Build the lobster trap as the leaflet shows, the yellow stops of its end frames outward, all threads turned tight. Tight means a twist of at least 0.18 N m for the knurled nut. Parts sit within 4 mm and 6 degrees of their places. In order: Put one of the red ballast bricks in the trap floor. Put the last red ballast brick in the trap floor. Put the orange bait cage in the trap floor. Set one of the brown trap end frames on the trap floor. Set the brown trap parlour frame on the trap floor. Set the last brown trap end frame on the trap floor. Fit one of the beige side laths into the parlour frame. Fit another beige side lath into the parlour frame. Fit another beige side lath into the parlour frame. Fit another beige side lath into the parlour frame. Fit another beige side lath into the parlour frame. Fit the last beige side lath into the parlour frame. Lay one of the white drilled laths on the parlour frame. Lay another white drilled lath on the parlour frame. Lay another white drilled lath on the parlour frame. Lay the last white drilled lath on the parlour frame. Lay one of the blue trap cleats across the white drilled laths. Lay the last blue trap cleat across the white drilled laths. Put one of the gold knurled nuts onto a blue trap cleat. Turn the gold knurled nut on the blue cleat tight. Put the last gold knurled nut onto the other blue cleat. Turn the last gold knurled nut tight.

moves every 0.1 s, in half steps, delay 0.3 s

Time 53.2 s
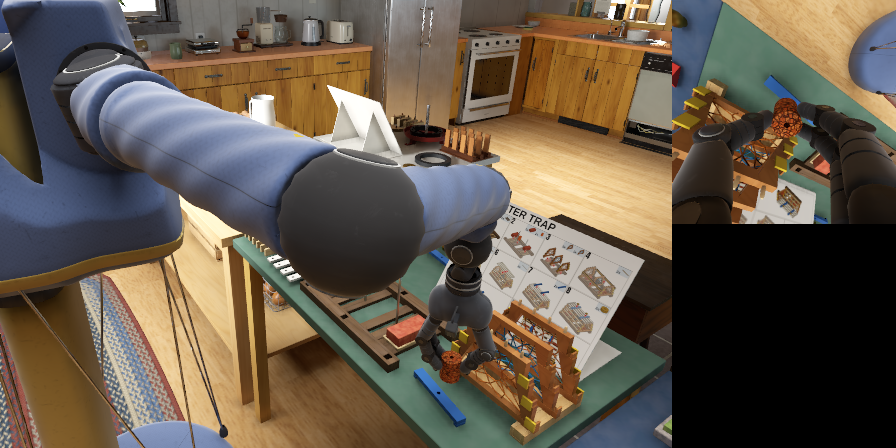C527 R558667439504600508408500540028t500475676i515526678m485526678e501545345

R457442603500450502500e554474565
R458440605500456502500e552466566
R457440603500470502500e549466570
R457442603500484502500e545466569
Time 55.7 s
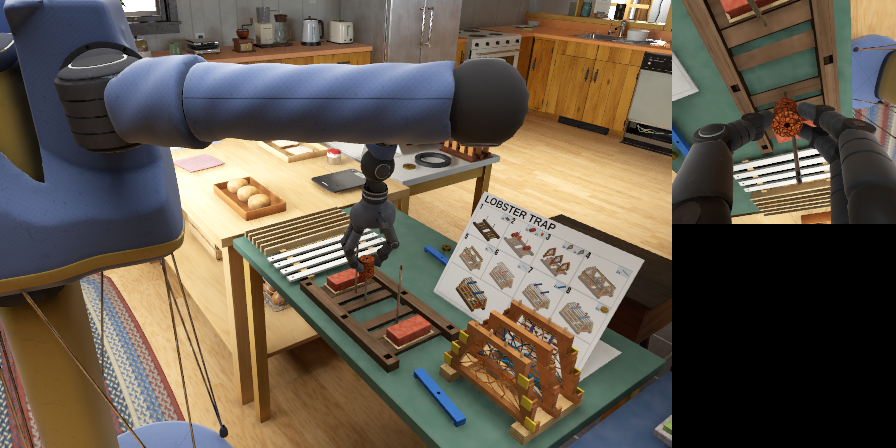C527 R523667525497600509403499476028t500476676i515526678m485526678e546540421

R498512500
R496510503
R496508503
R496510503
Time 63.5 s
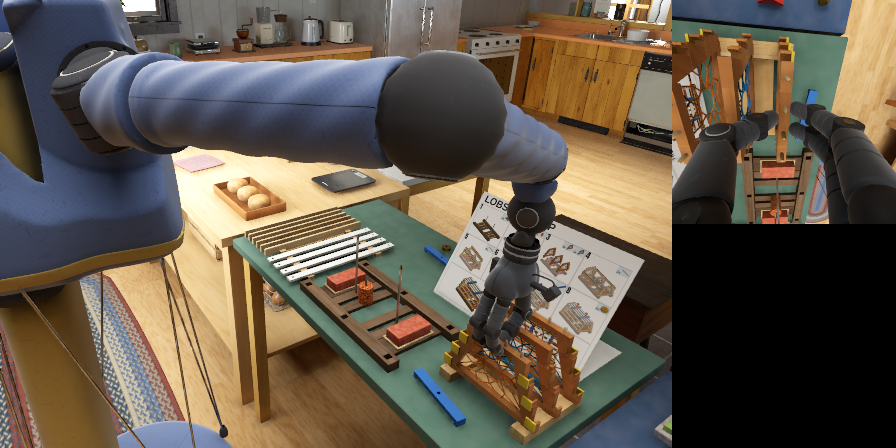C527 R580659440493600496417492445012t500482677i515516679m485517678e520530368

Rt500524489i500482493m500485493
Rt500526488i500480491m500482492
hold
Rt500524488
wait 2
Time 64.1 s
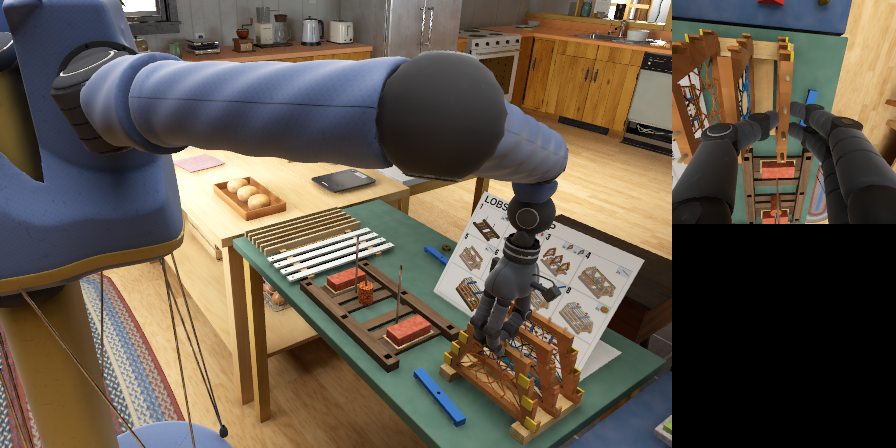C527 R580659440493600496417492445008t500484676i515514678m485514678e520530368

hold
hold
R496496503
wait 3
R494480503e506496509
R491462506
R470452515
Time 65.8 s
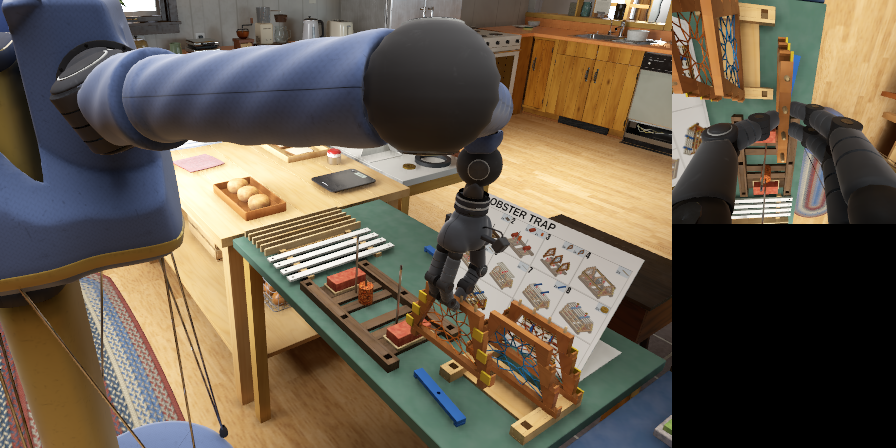C527 R559643452494600495417493445008t500484676i515514678m485514678e517523365

R416444586500530502500e521474541
R421444591501548504500e523474547
R423444595501562504500e523476549
R430442598500568502500e523476551
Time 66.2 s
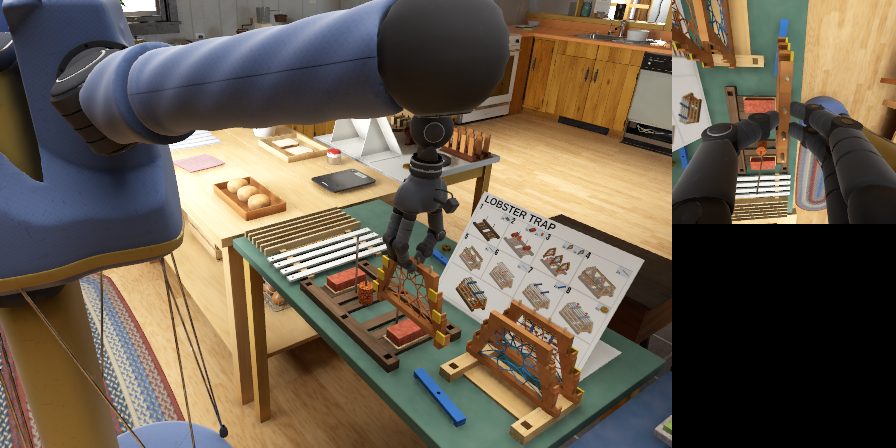C527 R538630469494600495413493451008t500484676i515514678m485514678e520516372

R435442601502568502500e520472557
R440442606502568502500
R444446607502570502500e520472566
R449464613500570502500e516454580
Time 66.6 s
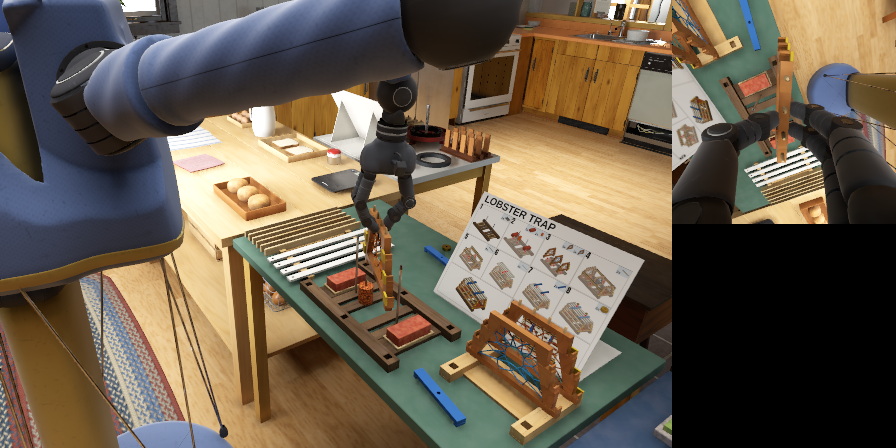C527 R525620486493600498401493486008t500484676i515514678m485514678e525507385

R456484618500570502500e520464590
R463506620502568502500e529496592
R466530618502566502500e537524591
R474558602502556502500e539546584
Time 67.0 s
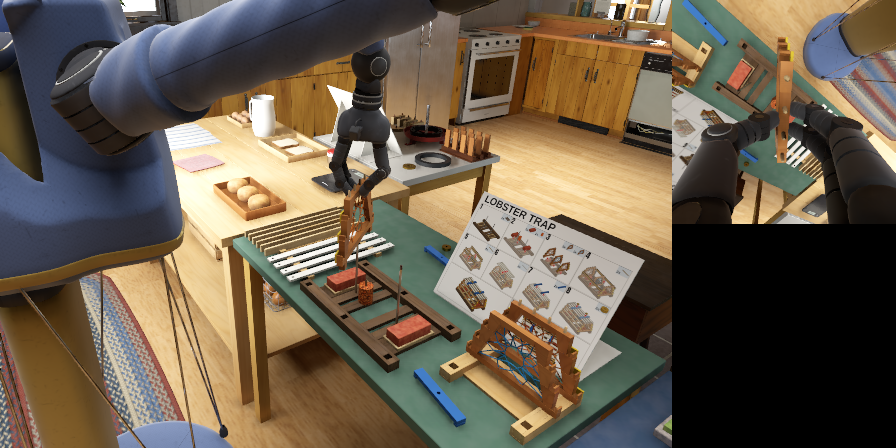C527 R513609511493600502409493541008t500484676i515514678m485514678e529496404

R480582583502544502500e538564575
R486600568502530500500
R489610561502518500500
R490614559e534594555
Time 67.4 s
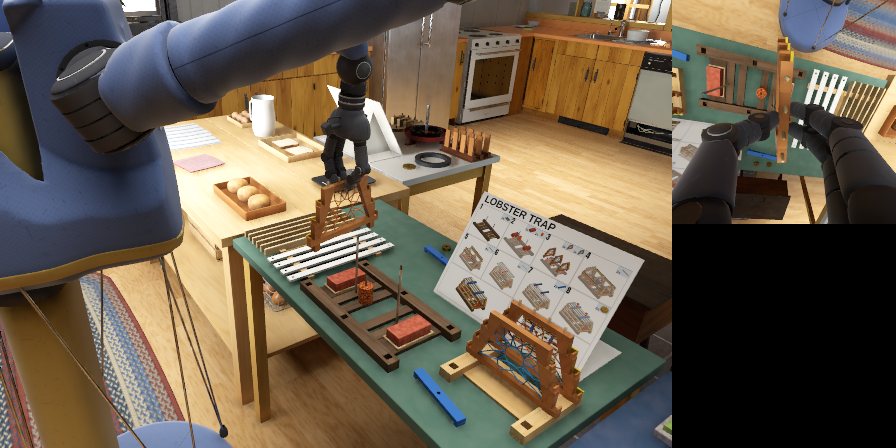C527 R507618533494600504435493576008t500484676i515514678m485514678e536495430

R491610554e529594548
R492588546e524594530
R492564534
R495534517
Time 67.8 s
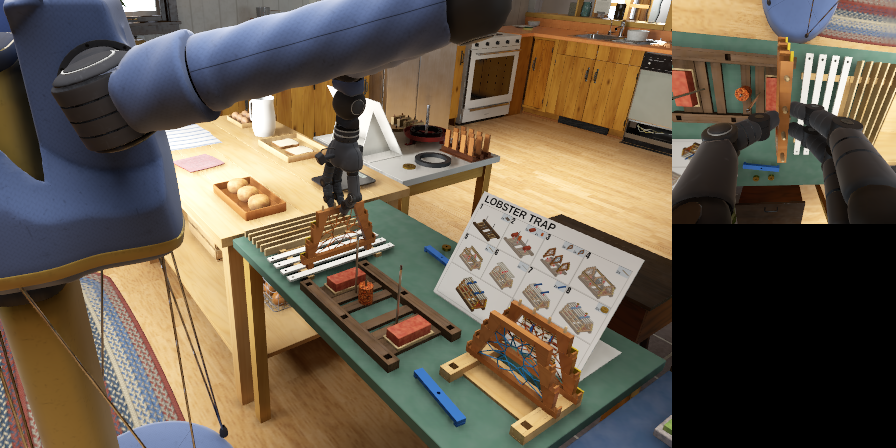C527 R506641545494600505444493582008t500484676i515514678m485514678e543510448

hold
R496500503
hold
hold
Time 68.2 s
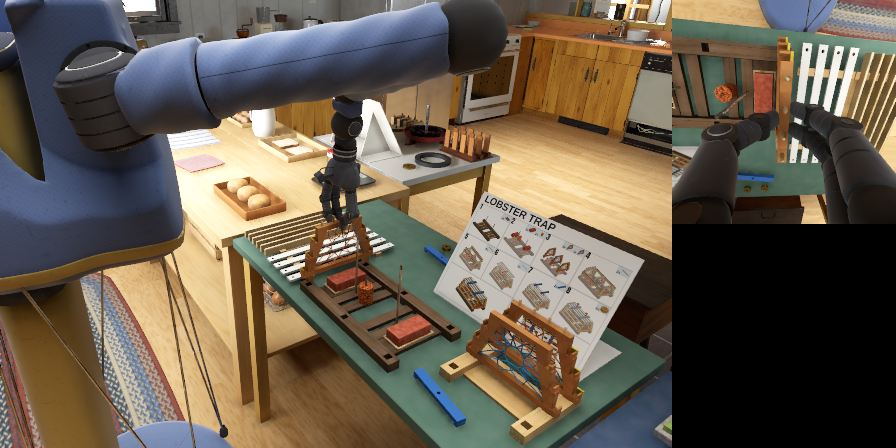C527 R505652551494600505444492583008t500484676i515514678m485514678e546523457

hold
hold
hold
hold
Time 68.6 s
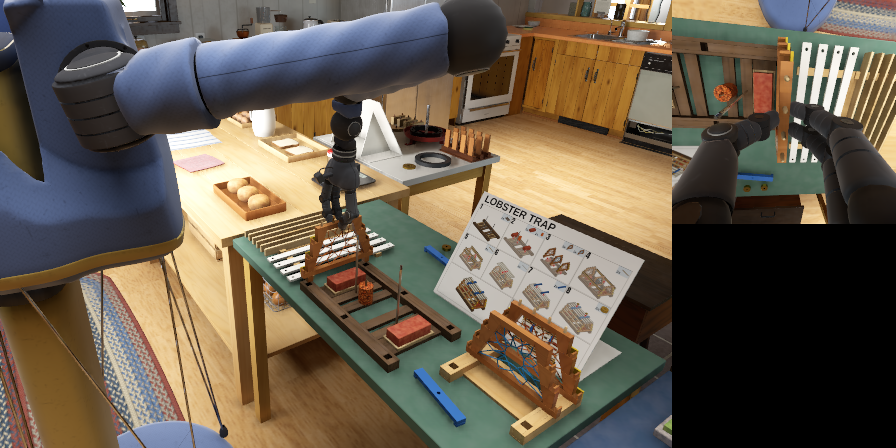C527 R505652551495600506444492582008t500484676i515514678m485514678e546523457

hold
R496506503500504500500
R496512503500506500500
R498510500
R498506500
R496506501
R494508501
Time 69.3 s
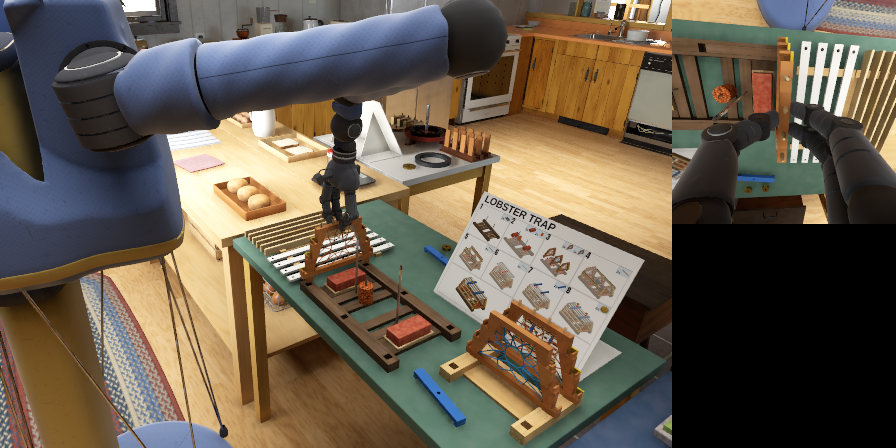C527 R505653551495600506446492584008t500484676i515514678m485514678e546524457

R496508501m500481491
R496506503
hold
hold
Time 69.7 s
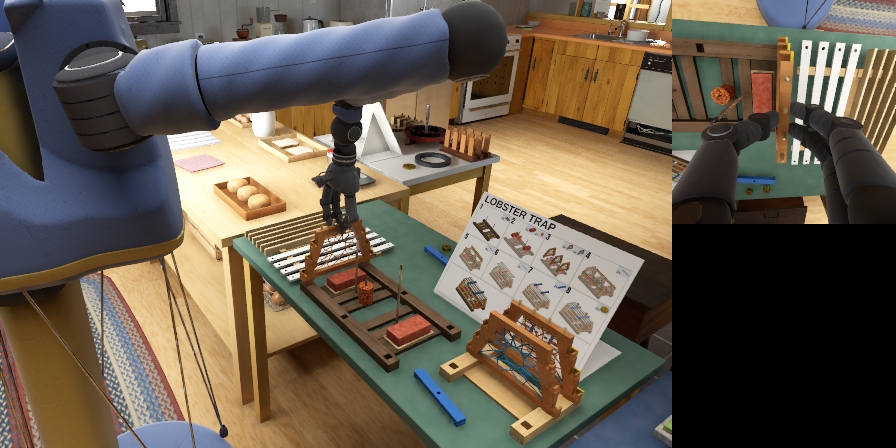C527 R505655551495600506446492584008t500484676i515514678m485514678e547526457

hold
R498506500
R498514498
R498518498502500500500
R498516498
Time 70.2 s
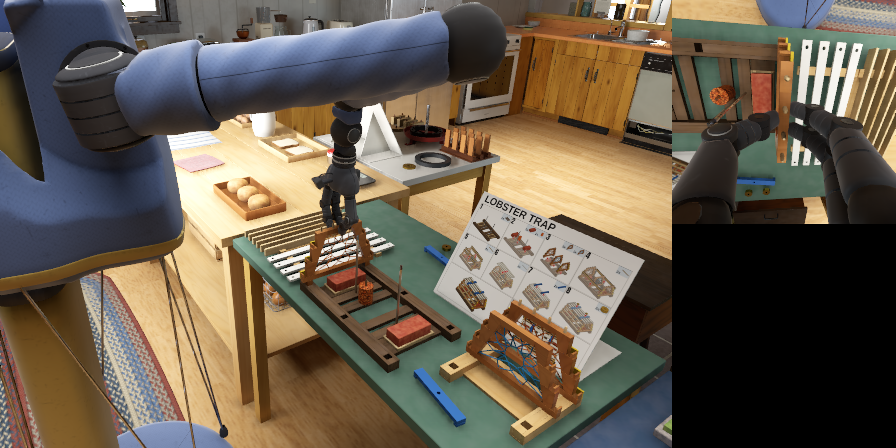C527 R505656551495600506446492584008t500484676i515514678m485514678e547526457

hold
R496502501t500518492i500485494m500486494
R496502503t500506497i500495498m500495498
Rt500499500i500501500m500501500
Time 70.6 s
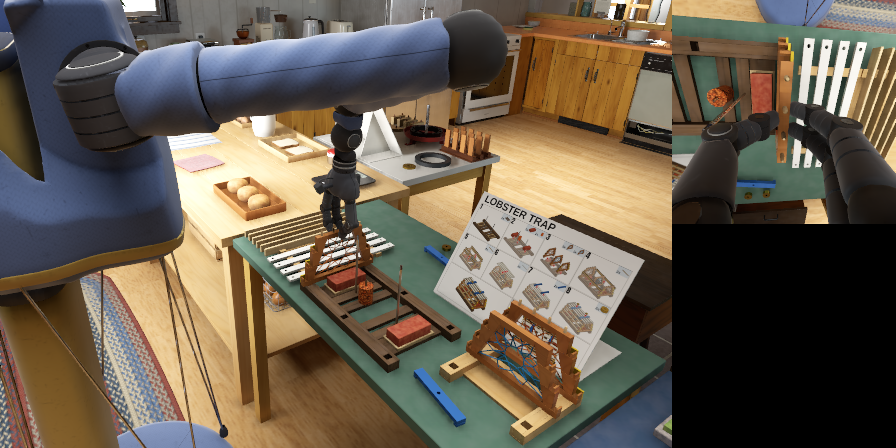C527 R505659550495600507446491584008t500484676i515514678m485514678e547529456

Rt500498500i500502500m500502500
Rt500497500i500503500m500503500
Rt500496500i500504500m500504500
Rt500493500i500508500m500506500
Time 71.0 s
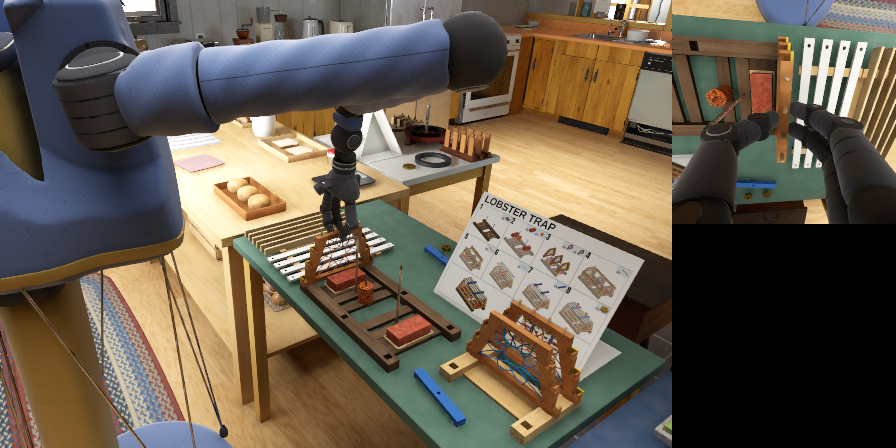C527 R505659551495600507446491584010t500483676i515515678m485515678e547529456

Rt500496500i500506500
hold
Rm500502500
hold
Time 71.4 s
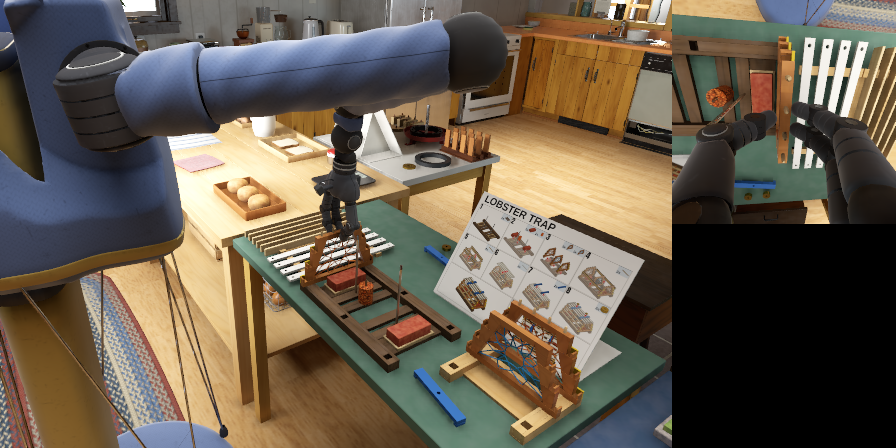C527 R505660551495600507446491584020t500478676i515520678m485520678e547530456

Rt500499500
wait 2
R500474498t500498500i500502500m500502500
R505448491e496468456
R521428472e493456426
R542424452e490458398
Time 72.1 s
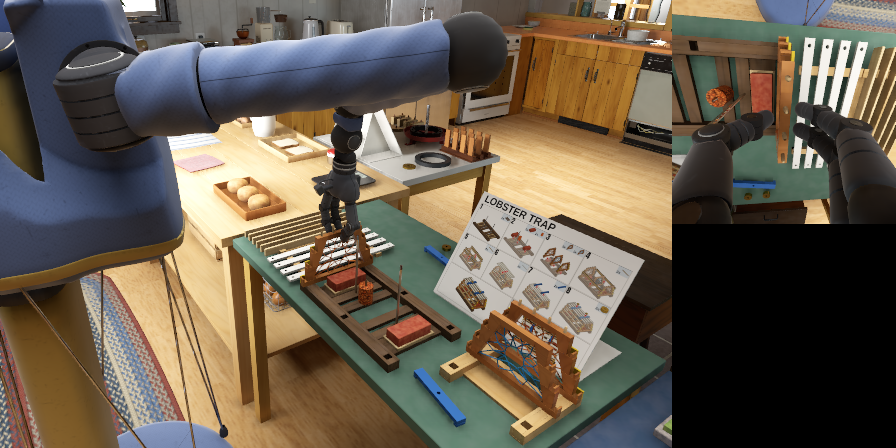C527 R505660551495600507446491584026t500475676i515523678m485523678e547529456

R563438430e487472372
R574462414e484488363
R581488406e482506363
R583500406498502500500e479514372
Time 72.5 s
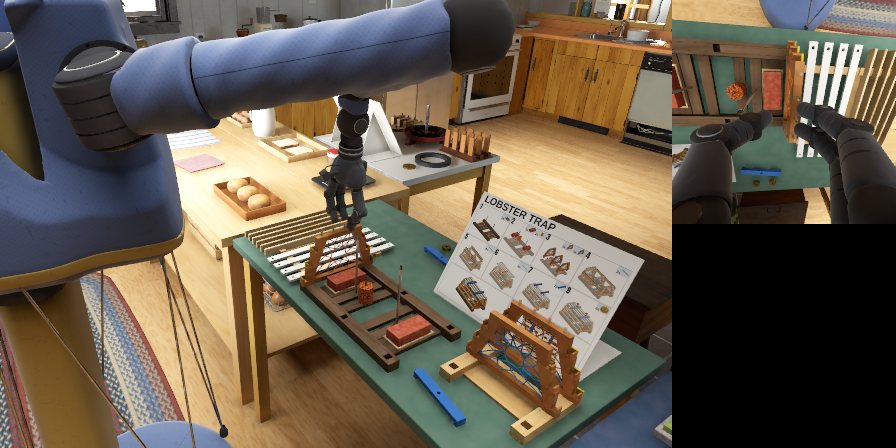C527 R510646544495600507446491584030t500473676i515525678m485525678e545520445

R582506404498508500500e476520378
R581504406498518498500e473522385
R577504409498540498500e471526391
R575506409498560498500e469534396
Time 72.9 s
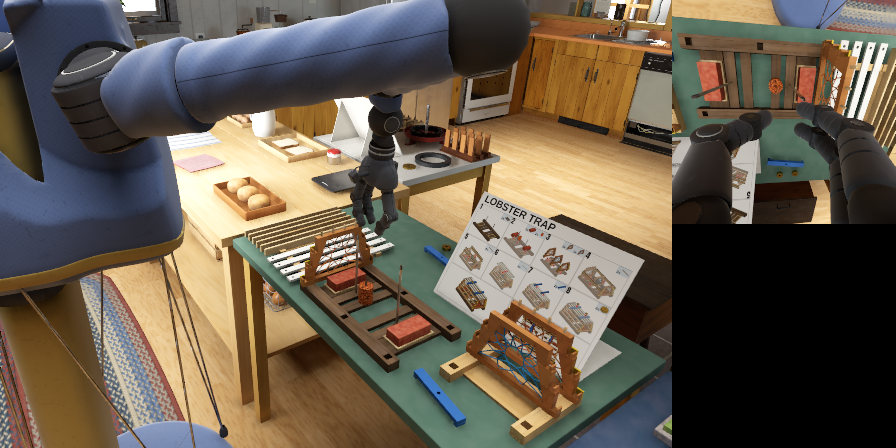C527 R527642525494600508446490584030t500473676i515525678m485525678e541517420

R575508409498568498500e467530404
R576508411498570498500e466528413
R576506413498572498500e468530422
R576506411498570498500e472534434
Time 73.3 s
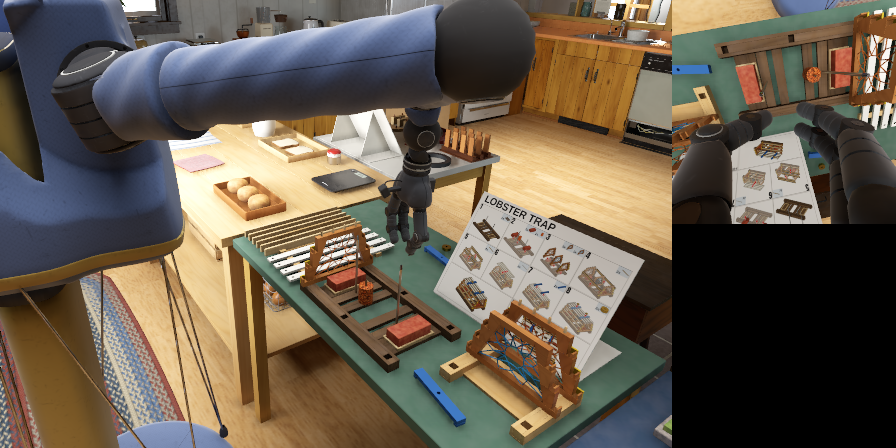C527 R545643505496600508471491595030t500473676i515525678m485525678e535521398

R576508411498570498500e473532442
R576508411498570498500e475528450
R576506413498570498500e479526459
R576506413498568498500e482524465
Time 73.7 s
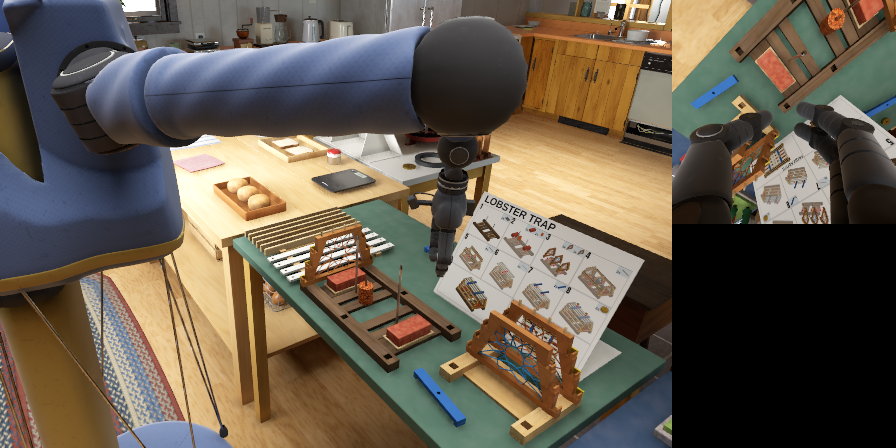C527 R562645485500600509522492597030t500473676i515525678m485525678e528525381

R574506412498560498500e485524472
R572506414498548498500e491522481
R561504430498530498500e496518491
R544502450e502514500
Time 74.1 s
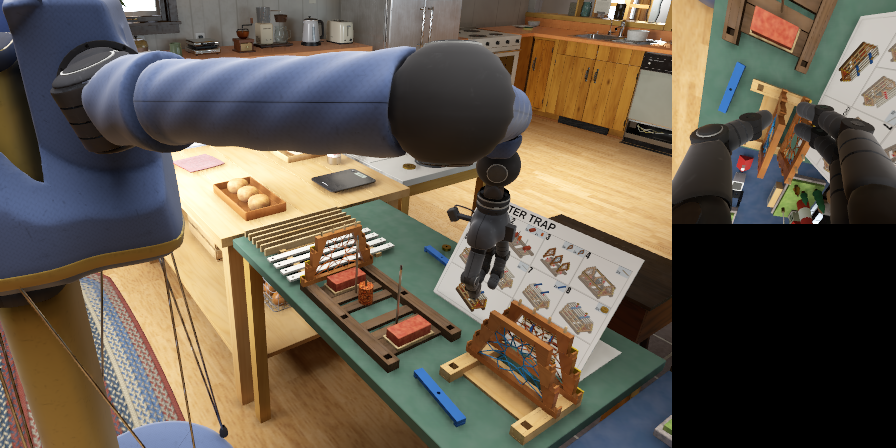C527 R579647466504600507567493574030t500473676i515525678m485525678e522529371

R522500476497502496500
hold
R497498505500500498500
R496498503
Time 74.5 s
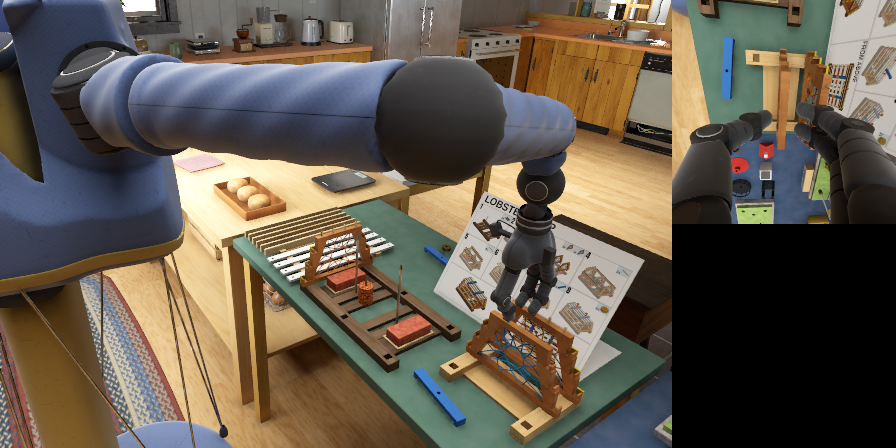C527 R592648450505600505583493555030t500473676i515525678m485525678e520531367

hold
R496498503
hold
hold
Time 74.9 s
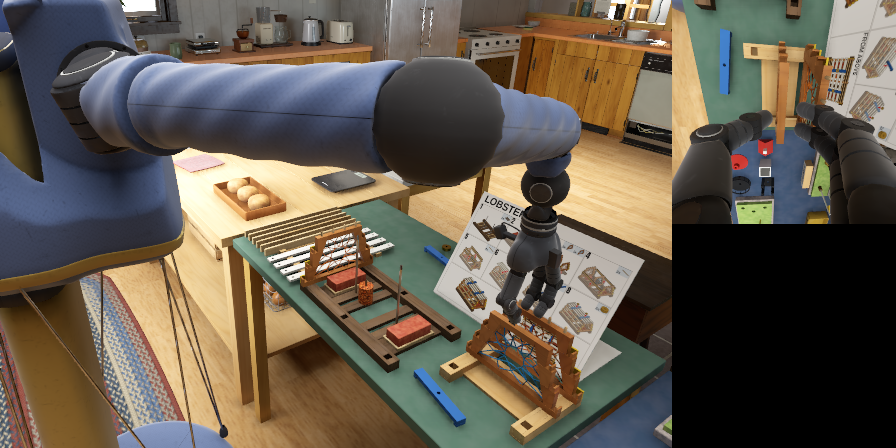C527 R593648449506600504583493555030t500473676i515525678m485525678e519531366

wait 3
R496498503
hold
hold
R496516503
R496532503
R496538503
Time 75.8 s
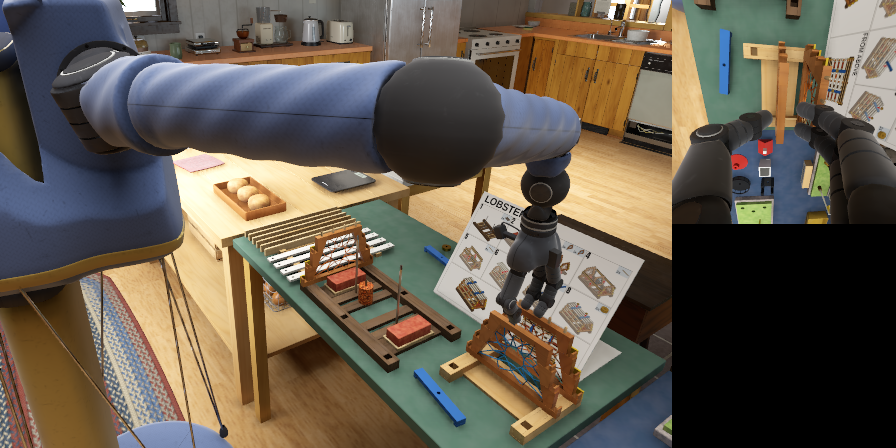C527 R593648449506600504583493555030t500473676i515525678m485525678e519531366

R496534501
R496530501
R496524501
hold
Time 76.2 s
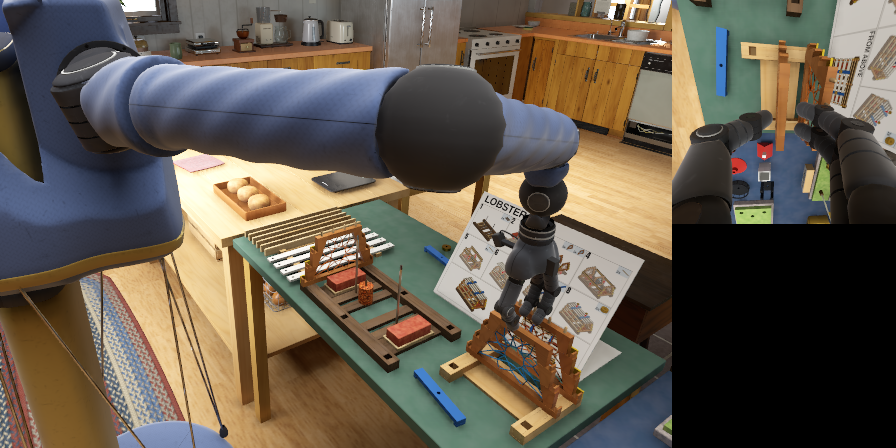C527 R593653450506600504583493555030t500473676i515525678m485525678e520533367

R496502503
Rt500504500i500495499m500496500
Ri500494500m500495500
Rt500504500m500495500
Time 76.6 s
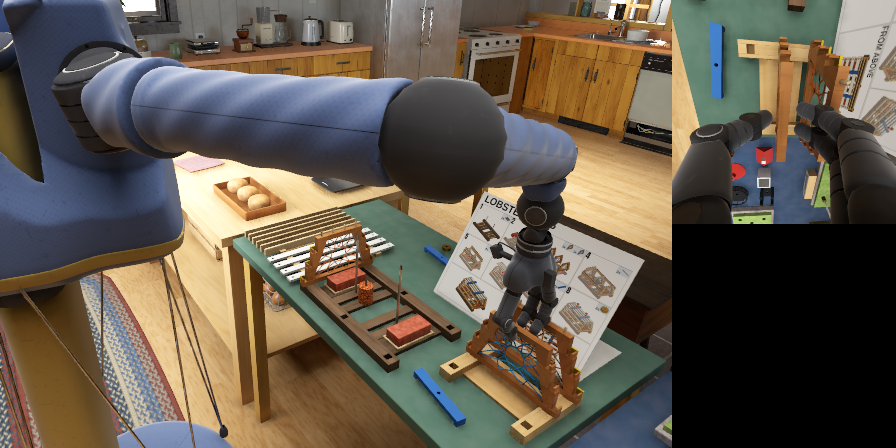C527 R593659449506600504583493555030t500473676i515525678m485525678e521536368

Rt500504500i500495500m500495500
Rt500504500i500494500m500495500
Rt500504500i500494500m500495500
Rt500504500i500495500m500495500
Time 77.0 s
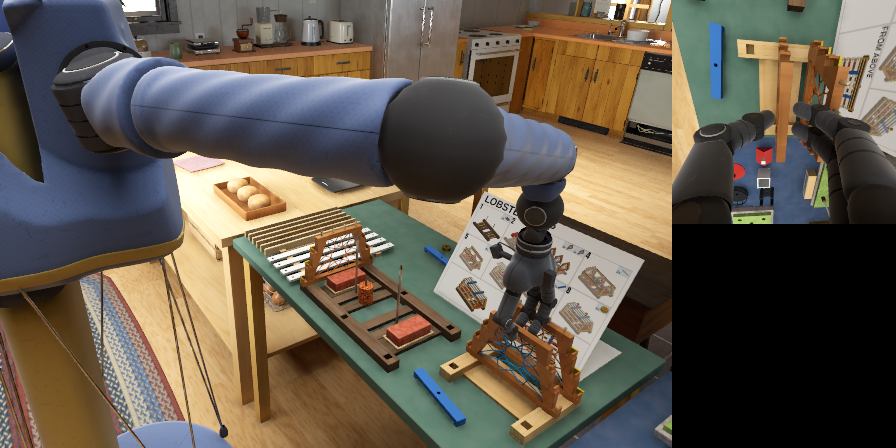C527 R593659450506600504583493555021t500477676i515520678m485521678e521536368

Rt500504500i500498500m500495500
Rt500499500i500499499m500498500
Rt500509496i500492496m500494497
Rt500518492i500485494m500487494
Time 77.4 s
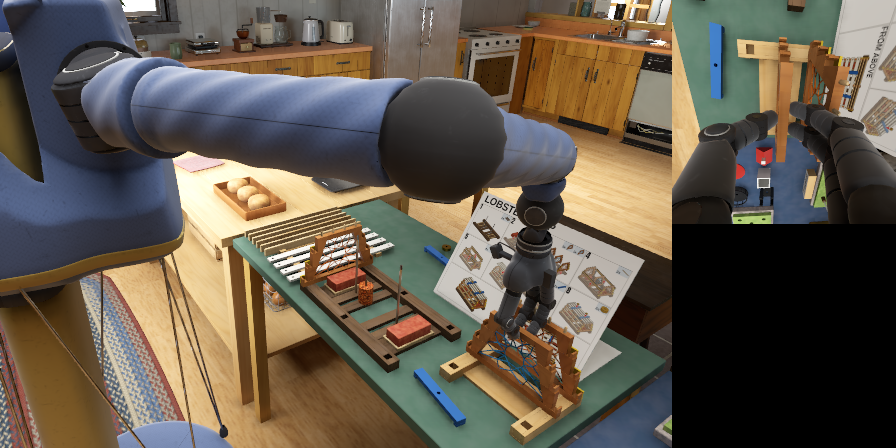C527 R593659450506600504583493555012t500481677i515515679m485516678e521536368

Rt500525488i500480492m500482492
hold
Rm500482492
hold
hold
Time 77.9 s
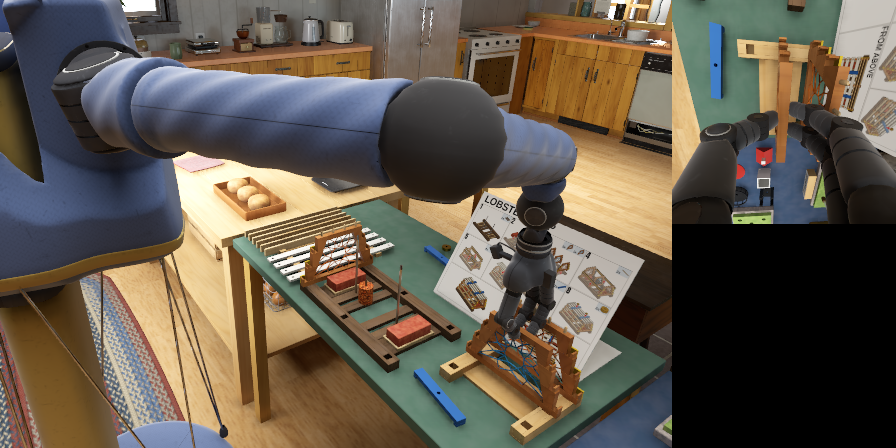C527 R593659450506600504583493555008t500483676i515513678m485513678e521536368

R496480501e508496513
R494460503
R483444517
R467438530
R454424549
R443416559e507470517
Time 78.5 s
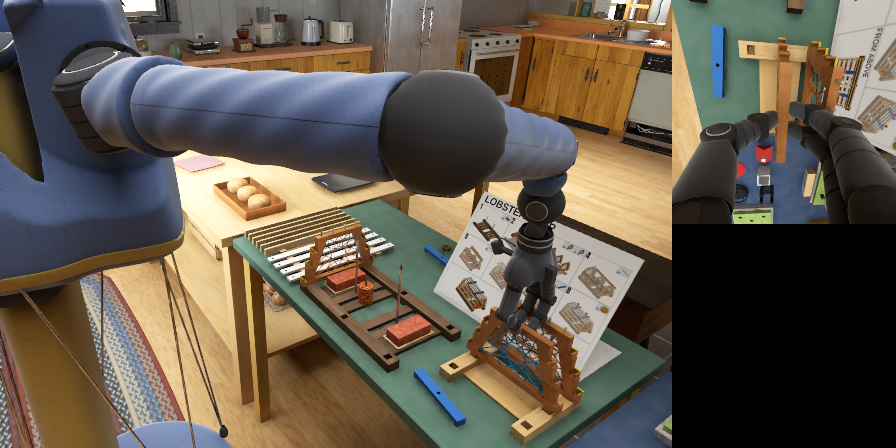C527 R593655450506600505583492555008t500483676i515513678m485513678e520534367

R438410564e508464521
R436408564e508466521
R436408564500496502500e511470527
R436410564498488502500e511466527
